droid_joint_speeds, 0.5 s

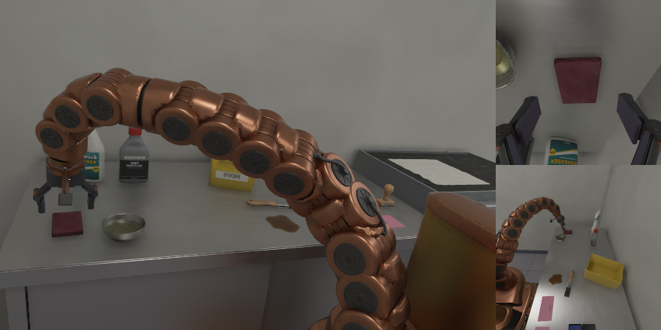R joints 57 15 -18 9 7 27 57, 597 -412 69, 3 -36 -93, 99 10 0, 86. Torso joints 503. Camera 525 430 493, -36 -87 -33, -93 34 14

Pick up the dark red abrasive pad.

[0.04, 0.08, 0.02, -0.02, -0.13, -0.04, 0.02, 0.10, 0.000]
